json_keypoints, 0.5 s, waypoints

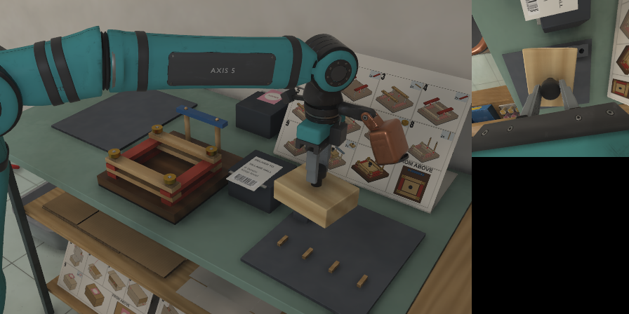R 554 -507 163, 0 0 -100, 99 -12 0, 35. Base. Camera -252 -759 730, 74 40 -54, 47 -88 -1
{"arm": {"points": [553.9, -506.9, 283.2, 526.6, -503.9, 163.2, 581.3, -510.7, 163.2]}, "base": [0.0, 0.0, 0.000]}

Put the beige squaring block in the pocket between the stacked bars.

{"arm": {"points": [562.2, -301.9, 313.6, 539.4, -301.4, 193.7, 584.4, -302.3, 193.5]}, "base": [0.1, -0.1, 0.000]}
